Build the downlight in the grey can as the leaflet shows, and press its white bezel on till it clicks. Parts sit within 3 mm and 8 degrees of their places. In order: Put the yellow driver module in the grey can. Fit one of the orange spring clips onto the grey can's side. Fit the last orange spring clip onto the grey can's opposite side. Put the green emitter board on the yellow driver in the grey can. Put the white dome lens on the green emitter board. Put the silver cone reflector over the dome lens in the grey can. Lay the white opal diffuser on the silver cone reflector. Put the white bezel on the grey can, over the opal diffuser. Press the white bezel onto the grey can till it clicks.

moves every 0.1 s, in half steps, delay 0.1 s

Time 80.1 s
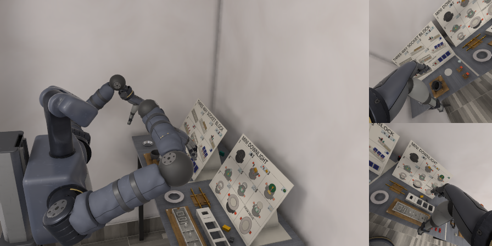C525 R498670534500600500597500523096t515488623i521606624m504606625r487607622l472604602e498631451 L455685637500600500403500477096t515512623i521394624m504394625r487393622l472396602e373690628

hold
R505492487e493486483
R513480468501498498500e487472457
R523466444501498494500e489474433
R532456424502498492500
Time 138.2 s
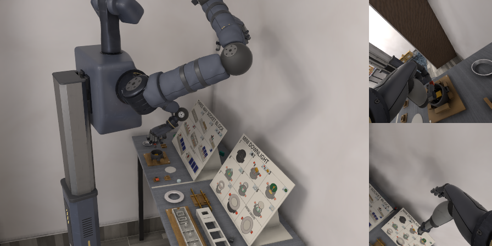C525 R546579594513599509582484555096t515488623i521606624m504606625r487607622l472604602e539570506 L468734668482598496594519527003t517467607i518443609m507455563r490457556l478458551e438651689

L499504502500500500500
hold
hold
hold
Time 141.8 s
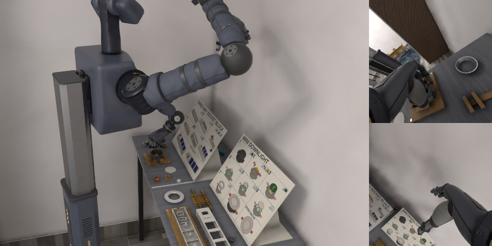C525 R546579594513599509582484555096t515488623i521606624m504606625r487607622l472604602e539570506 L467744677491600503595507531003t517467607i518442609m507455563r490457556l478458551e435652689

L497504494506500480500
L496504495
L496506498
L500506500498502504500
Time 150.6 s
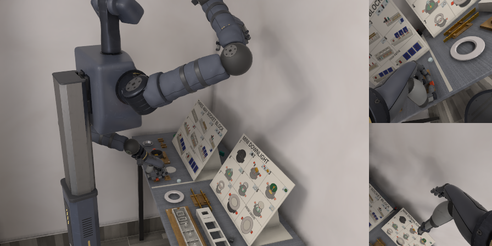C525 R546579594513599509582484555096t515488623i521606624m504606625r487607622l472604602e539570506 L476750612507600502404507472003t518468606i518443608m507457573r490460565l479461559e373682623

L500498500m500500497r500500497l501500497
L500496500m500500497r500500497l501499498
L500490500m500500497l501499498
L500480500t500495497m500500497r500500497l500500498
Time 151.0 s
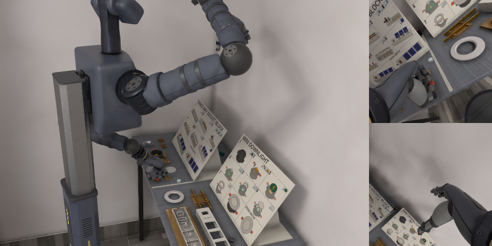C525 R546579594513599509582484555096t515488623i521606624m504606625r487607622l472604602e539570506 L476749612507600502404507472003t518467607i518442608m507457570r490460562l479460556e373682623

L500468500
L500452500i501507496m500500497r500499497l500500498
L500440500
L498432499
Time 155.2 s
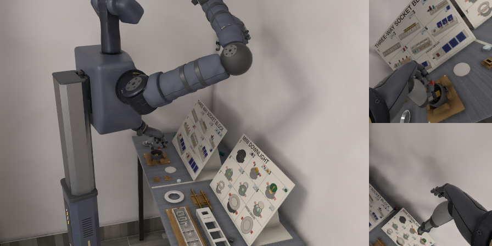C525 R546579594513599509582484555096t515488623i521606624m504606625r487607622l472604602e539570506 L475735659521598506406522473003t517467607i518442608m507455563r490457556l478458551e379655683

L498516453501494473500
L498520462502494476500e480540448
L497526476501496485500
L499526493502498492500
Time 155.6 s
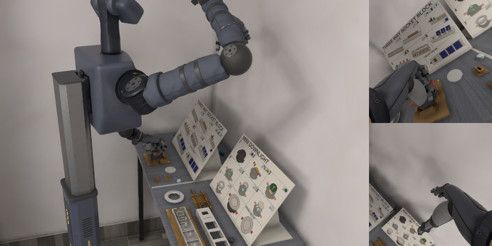C525 R546579594513599509582484555096t515488623i521606624m504606625r487607622l472604602e539570506 L475738651536593507412536470003t517467607i518442608m507455563r490457556l478458551e375662674

L500518500
hold
hold
hold
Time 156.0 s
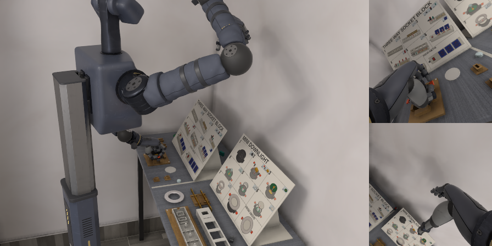C525 R546579594513599509582484555096t515488623i521606624m504606625r487607622l472604602e539570506 L475741651538592508413538470003t517467607i518442608m507455563r490457556l478458551e374664671

L500502500
L499506502500502500500
L499508502
L499508502
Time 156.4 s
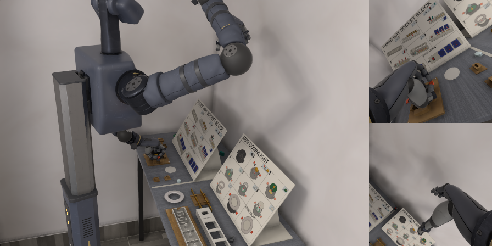C525 R546579594513599509582484555096t515488623i521606624m504606625r487607622l472604602e539570506 L475742651538592508412538470003t517467607i518442608m507455563r490457556l478458551e374664671

L498506499
L498506499
hold
L498502499499500502500
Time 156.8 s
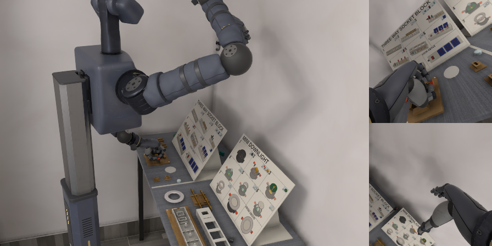C525 R546579594513599509582484555096t515488623i521606624m504606625r487607622l472604602e539570506 L475743651538592508412538470003t517467607i518442608m507455563r490457556l478458551e374665670

L498500499499500506500
L500500500496500512500
L504500502493500521500
L505500503491500529500
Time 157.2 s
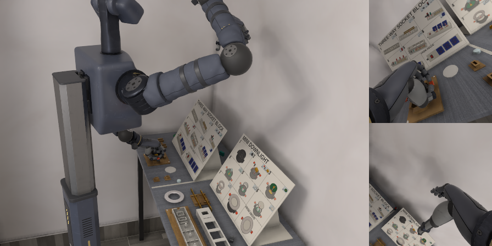C525 R546579594513599509582484555096t515488623i521606624m504606625r487607622l472604602e539570506 L475744651529595505410529469003t517467607i518442608m507455563r490457556l478458551e376664673

L508502502489500533500
L508502502489500533500
L504500502493500521500
hold
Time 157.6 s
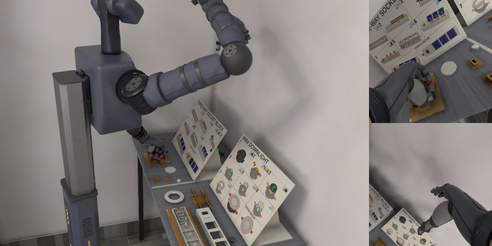C525 R546579594513599509582484555096t515488623i521606624m504606625r487607622l472604602e539570506 L475744651510599499406509468003t517467607i518442608m507455563r490457556l478458551e383662679

L498500499499500502500
hold
hold
L504502502496500512500
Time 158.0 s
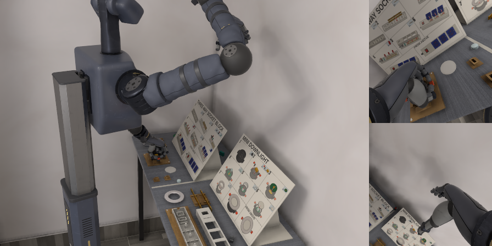C525 R546579594513599509582484555096t515488623i521606624m504606625r487607622l472604602e539570506 L475744651508600499406507468003t517467607i518442608m507455563r490457556l478458551e385662680

L505504503494500520500
L504506502495500513500
L502506501
L498504499501500498500
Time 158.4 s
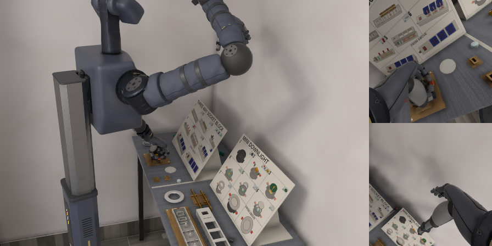C525 R546580594513599509582484555096t515488623i521606624m504606625r487607622l472604602e539570506 L476745652499600495405498468003t517467607i518442608m507455563r490457556l478458551e388662682

L498502499503500495500
L498502499
L500502500
hold
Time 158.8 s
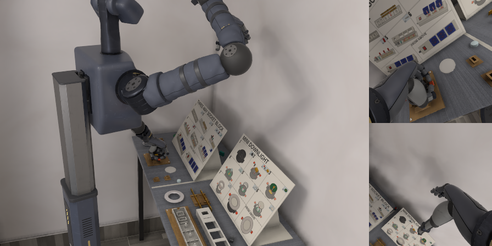C525 R546579594513599509582484555096t515488623i521606624m504606625r487607622l472604602e539570506 L475746652502600497405500468003t517467607i518442608m507455563r490457556l478458551e388662681

hold
Lt500497498i501505497
Lt500499499i500502499
Lt500501500i500499500
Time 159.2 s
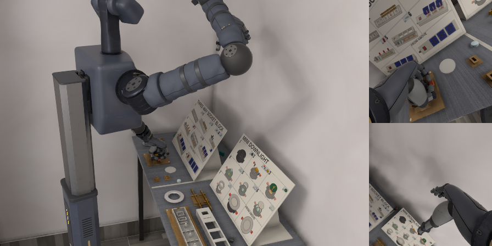C525 R546579594513599509582484555096t515488623i521606624m504606625r487607622l472604602e539570506 L475746652502600497405500468003t517467607i518442608m507455563r490457556l478458551e388662681

Lt500502500i500498500
Lt500504500i500496500
Lt500505500i499493500m500501504r500501502l500501501
Lt500503500m500501506r500502506l501502505
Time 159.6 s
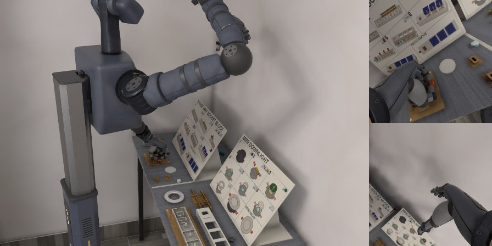C525 R546579594513599509582484555096t515488623i521606624m504606625r487607622l472604602e539570506 L476746652502600497405500468009t517471607i518438608m507455563r490457556l478458551e388662681

Lm500500506r500501505l500501504
Lm500500506r500501503l501502504
L500494500m500501505r500500502l501502503
L500484500m500501504r500500502l501501503
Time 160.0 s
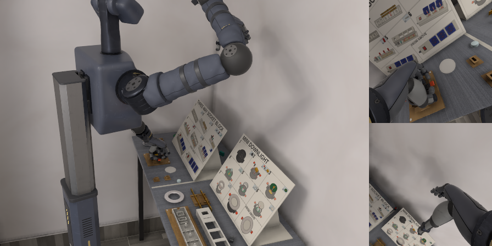C525 R546579594513599509582484555096t515488623i521606624m504606625r487607622l472604602e539570506 L475746652502600497405500468012t517472607i517435608m507456571r490459561l478461556e388662681

L500472500r500500502
L499460502r500500502
L498446508r500500502l500500502
L493440517503500499500e492460528
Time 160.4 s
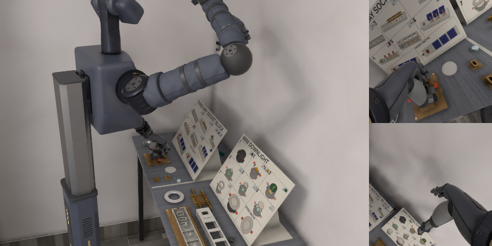C525 R546579594513599509582484555096t515488623i521606624m504606625r487607622l472604602e539570506 L475739652502600497405501468011t517472607i517435608m507457574r490459564l479461558e387660683

L488458527505500498500r500501501
L486482534506500497500r500501501
L490496527
L494500515503500499500
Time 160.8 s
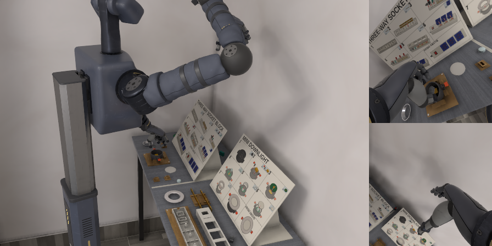C525 R546579594513599509582484555096t515488623i521606624m504606625r487607622l472604602e539570506 L473731658503600500405503468011t517472607i517435608m507457574r490460566l479461560e384652687

hold
hold
L500500500
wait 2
L507500524498492499500
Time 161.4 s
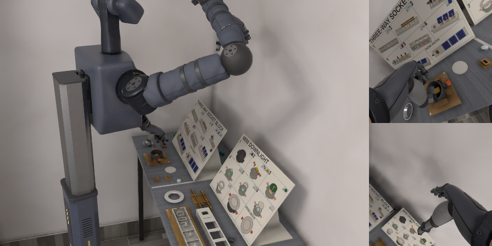C525 R546579594513599509582484555096t515488623i521606624m504606625r487607622l472604602e539570506 L473731659503600501405504468011t517472607i517435608m507457574r490460566l479461560e383651688

L516500550498484499500
L525500577496474498500
L531500594496468495500
L535500605496466495500
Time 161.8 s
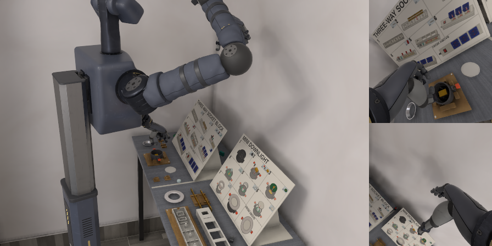C525 R546579594513599509582484555096t515488623i521606624m504606625r487607622l472604602e539570506 L477731671505600500411504455011t517472607i517435608m507457574r490460566l479461560e385650689

L535500605497466496500
L533500604497466496500
L534500602497466496500e530506507
L534500602498464495500e536510506
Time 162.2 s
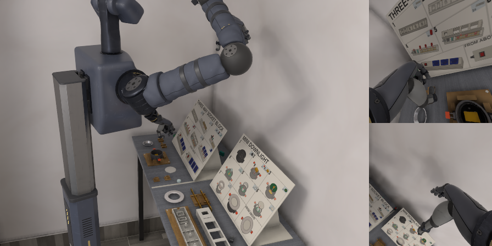C525 R546579594513599509582484555096t515488623i521606624m504606625r487607622l472604602e539570506 L484732693508600498425505434011t517472607i517435608m507457574r490460566l479461560e390651690

L534500602498464495500
L533502604498466495500
L535502603498466495500
L534506602500466496500
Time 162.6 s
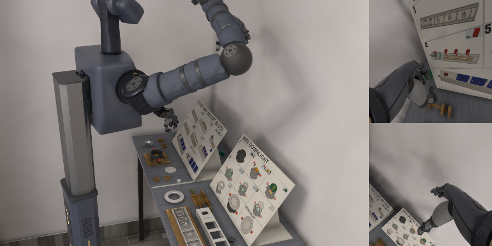C525 R546579594513599509582484555096t515488623i521606624m504606625r487607622l472604602e539570506 L492732715512599499445506417011t517472607i517435608m507457574r490460566l479461560e399655690

L532510597500466496500
L524522574500474496500
L517530548502484496500
L507526522503492499500
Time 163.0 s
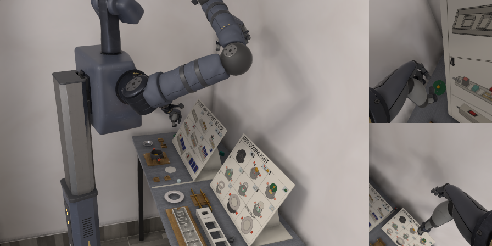C525 R546579594513599509582484555096t515488623i521606624m504606625r487607622l472604602e539570506 L498735734515599500464506407011t517472607i517435608m507457574r490460566l479461560e410660688

L501516507
hold
hold
hold
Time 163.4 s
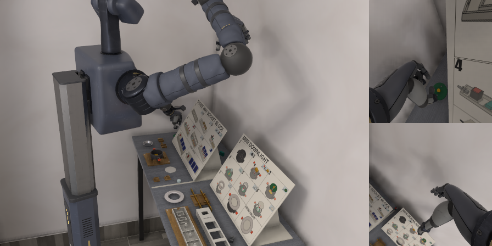C525 R546579594513599509582484555096t515488623i521606624m504606625r487607622l472604602e539570506 L499738735516599502466507406011t517472607i517435608m507457574r490460566l479461560e412661687

hold
hold
L501510498
L501522498
L500534496
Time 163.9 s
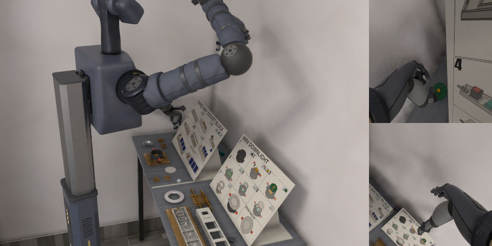C525 R546579594513599509582484555096t515488623i521606624m504606625r487607622l472604602e539570506 L499740735516599502466507406011t517472607i517435608m507457574r490460566l479461560e413662686

L500542496
L501546498e525512488
L500544500
L500536500500500500500
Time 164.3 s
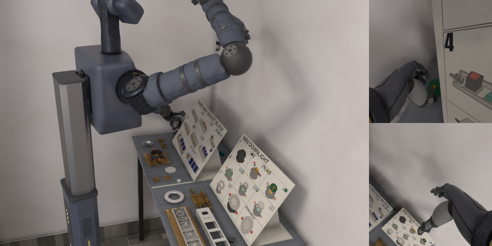C525 R546579594513599509582484555096t515488623i521606624m504606625r487607622l472604602e539570506 L499749735516599502466507406011t517472607i517435608m507457574r490460566l479461560e418665683

L499528497
L500516500
L499508502
Lt501500500
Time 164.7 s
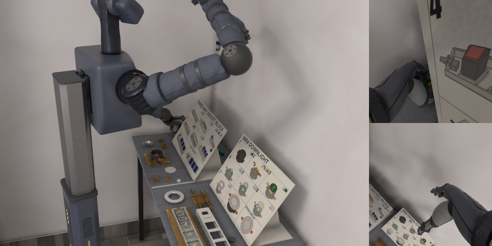C525 R546579594513599509582484555096t515488623i521606624m504606625r487607622l472604602e539570506 L499753735516599502466507406011t517472606i517435608m507457574r490460566l479461560e420666681

L500506500
hold
Lt500501502
Lt500502502
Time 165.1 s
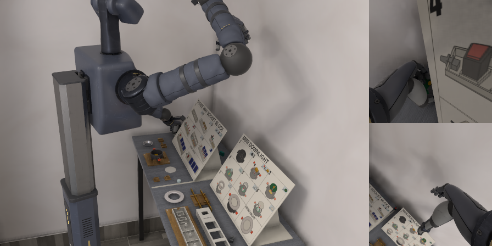C525 R546579594513599509582484555096t515488623i521606624m504606625r487607622l472604602e539570506 L499754735516599502466507406010t518470605i517435608m507457574r490460566l479461560e420666681

hold
Lt500498502i501505500
Lt500496501
Li501506500
Li501506500
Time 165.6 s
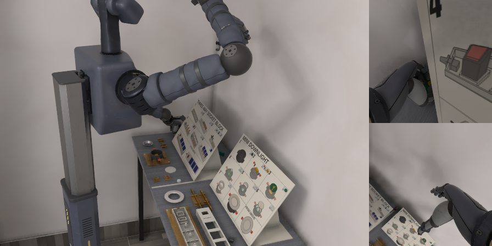C525 R546579594513599509582484555096t515488623i521606624m504606625r487607622l472604602e539570506 L499753735516599502466507406005t518467606i518439608m507457574r490460566l479461560e420666681

Lt500499501i500500499
Lt500499501
Lt499498501
Lt500498501
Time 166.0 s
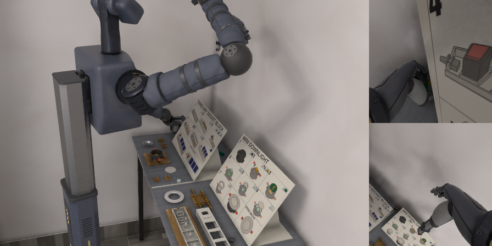C525 R546579594513599509582484555096t515488623i521606624m504606625r487607622l472604602e539570506 L499754735516599502466507406001t518465606i518440607m507457574r490460566l479461560e420666681

Lt500498501
Lt500498501
hold
Lt500502501
Lt500502500i500502499l500500499
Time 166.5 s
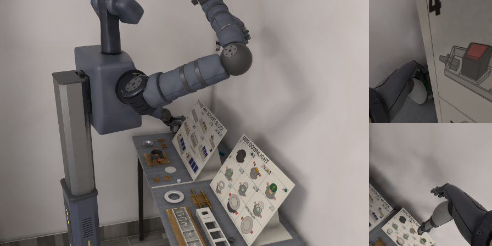C525 R546579594513599509582484555096t515488623i521606624m504606625r487607622l472604602e539570506 L499754735516599502466507406000t518461606i518438608m507457574r490460566l479461560e420666681

Lt500500498i500505498m500500497r500500497l501500497
Lt500499499
L498500499t500498499m500500497r500500497l501499497
L498496499m500500497r500500497l501499497
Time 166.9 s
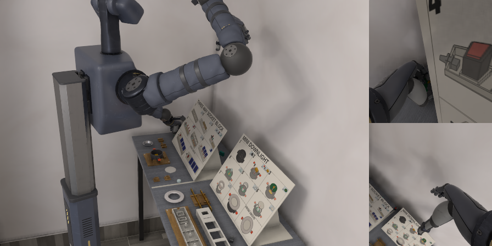C525 R546579594513599509582484555096t515488623i521606624m504606625r487607622l472604602e539570506 L499754735516599502466507406000t518463605i518440607m507457571r490460563l479461557e420666681

L500486500i500502499m500500497
L500474500t500499500i500501500m500500497r500500497l500500498
L500454500r500499498l500499499
L498440499
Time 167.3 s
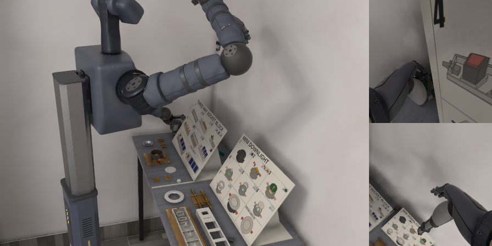C525 R546579594513599509582484555096t515488623i521606624m504606625r487607622l472604602e539570506 L499750735515599502466507406000t517463605i518440607m507456567r490460560l479460554e417665683

L497450501r500499500
L500472500m500500501
L502488501l500500501
Lr500500501
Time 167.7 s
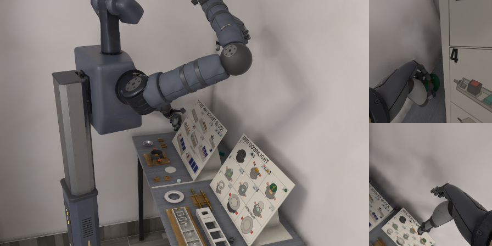C525 R546579594513599509582484555096t515488623i521606624m504606625r487607622l472604602e539570506 L499741735516599502466507406000t518463605i518440607m507457567r490459560l479459554e413662686

L500500500
hold
L499496497
L497478496
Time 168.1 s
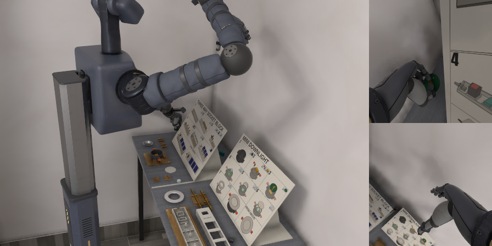C525 R546579594513599509582484555096t515488623i521606624m504606625r487607622l472604602e539570506 L499741735515599502466507406000t518463605i518440607m507457568r490459561l479459555e413662686

L493460492
L473458470498500499500
L451466444e429474514
L439478428496500498500
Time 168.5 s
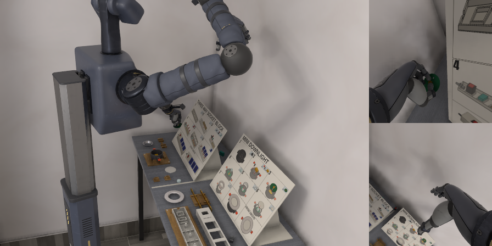C525 R546580594513599509582485555096t515488623i521606624m504606625r487607622l472604602e539570506 L495734730516599501466507406000t518463605i518440607m507457568r490459561l479459555e403658689

L437488423t500498499
L437498423496500500500i500502499m500499499r499499499l500500499
L437500423496500500500t501497499r499499498
L441500420496498500500i501503499m500499498l500500498
